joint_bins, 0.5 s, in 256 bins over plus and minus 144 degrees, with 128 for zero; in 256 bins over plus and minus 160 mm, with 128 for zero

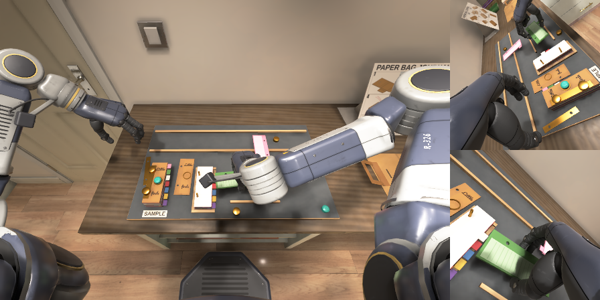R joints 22 94 -109 128 45 -83 109, 363 -42 981, 0 -1 -100, 100 10 0, 49, tips 15 14 124, 24 78 126, 6 78 126, -10 42 57, -22 41 52. L joints 65 70 -60 85 102 -103 -62, 440 294 1070, 0 0 -100, -9 100 0, 63, tips 15 -8 124, 24 -86 125, 7 -86 126, -10 -41 66, -21 -39 59. Torso joints 627. Base. Head 0 54. Camera 107 1 1478, 58 0 -81, 0 -100 0

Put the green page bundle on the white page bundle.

131 134 125 122 134 161 92 92 128 128 128 128 128 128 128 128 128 128 128 128 128 128 128 128 128 128 128 128 128 128 168 128 128 128 128 128 128 128 128 128 128 128 128 128 128 128 128 128 128 128 128 128
